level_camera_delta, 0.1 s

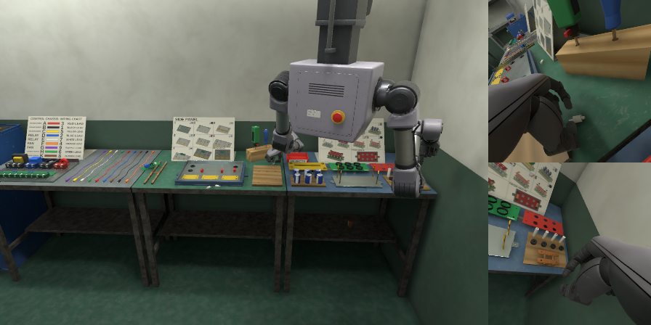R 836 593 1347, 0 100 0, 56 0 83, 3, tips 15 33 124, 22 60 126, 5 43 75, -11 40 66, -27 38 60. L 179 798 1815, 5 99 16, 98 -1 -21, 11, tips 16 -28 108, 23 -65 109, 5 -44 75, -11 -40 66, -27 -38 59. Base. Camera 1599, 0 40 92, 100 1 0

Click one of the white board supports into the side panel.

R500500500500500500501t500500500i500501500m500500500r500500500l500500500 L499517503500500500499t500501500i500500500m500499500r500500500l500500500 B500500500
